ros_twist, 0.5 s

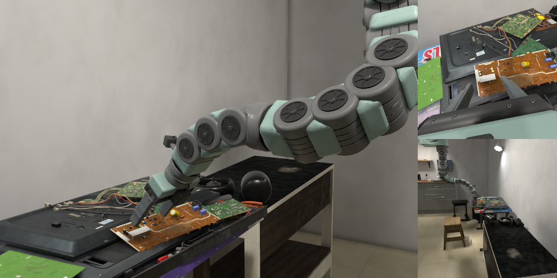R 607 76 801, 66 -14 -74, -20 -98 1, 76. Base. Camera -74 936 1173, 51 -84 -18, -86 -51 -2

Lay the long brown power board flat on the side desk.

twist: {linear: {x: 0.004, y: -0.001, z: -0.004}, angular: {x: 0.00, y: -0.02, z: -0.01}}
gripper: {position: 0.076}
cmd_vel: {linear: {x: 0.000, y: 0.000}, angular: {z: 0.000}}
